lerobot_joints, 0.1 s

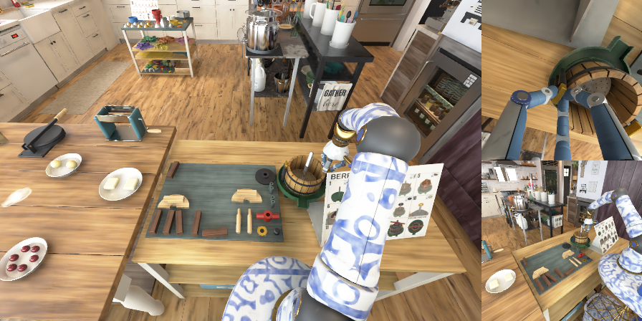R joints 25 46 7 78 -6 56 -98, 579 -198 144, 0 -1 -100, 15 99 -1, 4, tips 0 -15 146, 6 5 144, -4 5 144. Torso joints 573. Base. Camera 19 153 796, 68 1 -74, 2 -100 0
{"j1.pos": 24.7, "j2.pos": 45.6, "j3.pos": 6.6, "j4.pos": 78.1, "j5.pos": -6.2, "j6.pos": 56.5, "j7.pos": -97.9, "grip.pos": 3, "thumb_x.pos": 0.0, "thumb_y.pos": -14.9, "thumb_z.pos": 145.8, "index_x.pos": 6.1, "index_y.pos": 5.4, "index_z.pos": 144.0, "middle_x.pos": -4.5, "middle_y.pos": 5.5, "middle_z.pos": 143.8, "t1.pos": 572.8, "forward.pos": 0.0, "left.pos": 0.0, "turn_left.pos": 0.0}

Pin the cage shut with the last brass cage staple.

{"j1.pos": 24.8, "j2.pos": 45.8, "j3.pos": 6.6, "j4.pos": 78.1, "j5.pos": -6.2, "j6.pos": 56.4, "j7.pos": -98.0, "grip.pos": 4, "thumb_x.pos": 0.0, "thumb_y.pos": -16.1, "thumb_z.pos": 145.8, "index_x.pos": 7.1, "index_y.pos": 6.0, "index_z.pos": 144.1, "middle_x.pos": -5.5, "middle_y.pos": 6.1, "middle_z.pos": 143.8, "t1.pos": 572.6, "forward.pos": -0.1, "left.pos": 0.1, "turn_left.pos": 0.0}
